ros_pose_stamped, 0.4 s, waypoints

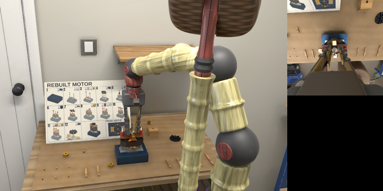R 524 98 159, -1 0 -100, -21 -98 0, 28. Base. Camera -439 520 766, 83 -40 -39, -42 -91 5
pose: {position: {x: 0.5240, y: 0.0983, z: 0.1588}, orientation: {x: 0.994, y: -0.106, z: -0.002, w: 0.002}}
gripper: {position: 0.0276}
base: {forward: 0.0000, left: 0.0000, turn_left: 0.000}

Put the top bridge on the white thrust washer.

pose: {position: {x: 0.5242, y: 0.0910, z: 0.2165}, orientation: {x: 0.996, y: -0.087, z: -0.002, w: 0.002}}
base: {forward: -0.0001, left: -0.0001, turn_left: 0.000}
